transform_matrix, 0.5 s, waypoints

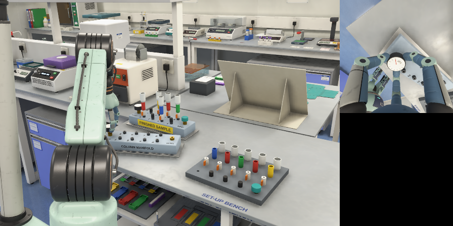R 447 437 88, -1 1 -100, 55 -83 -1, 35, tips 0 -25 146, 22 12 146, -22 13 146. Base. Camera -403 -520 635, 74 56 -37, 59 -81 -4
matrix: 0.833 0.554 -0.006 0.447 0.554 -0.833 0.005 0.437 -0.002 -0.007 -1.000 0.088; gripper: 0.035; thumb: 0.000 -0.025 0.146; index: 0.022 0.012 0.146; middle: -0.022 0.013 0.146
base: 0.000 0.000 0.000

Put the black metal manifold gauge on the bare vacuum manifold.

matrix: 0.928 -0.372 0.003 0.447 -0.372 -0.928 0.008 0.436 0.000 -0.008 -1.000 0.087; gripper: 0.020; thumb: 0.000 -0.005 0.137; index: -0.002 -0.001 0.132; middle: 0.003 -0.002 0.131
